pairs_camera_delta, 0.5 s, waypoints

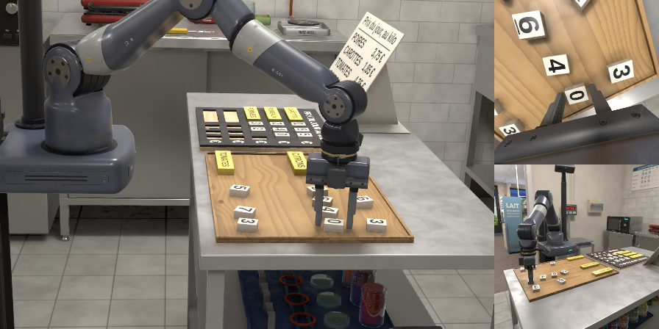R 161 102 1519, -4 95 32, 99 8 -14, 46. Base. Camera 594, 4 -95 -31

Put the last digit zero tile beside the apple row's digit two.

position x=+0 y=+0 z=+0 rotation rx=-0.1 ry=+0.0 rz=-0.1 grip=-20 | base forward=+0 left=+0 turn_left=+0.0
